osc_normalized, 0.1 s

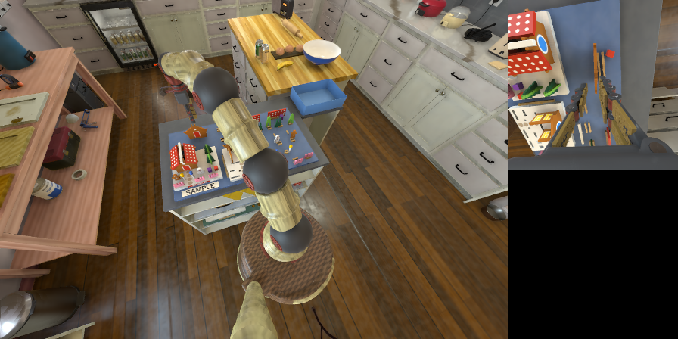R 782 -19 182, -1 -1 -100, 90 -43 0, 23. Base. Camera 35 151 836, 39 -31 -87, -62 -79 1

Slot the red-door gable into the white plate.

[0.014, 0.008, -0.044, 0.000, 0.000, 0.000, 0.66, 0.000, 0.000, 0.000]
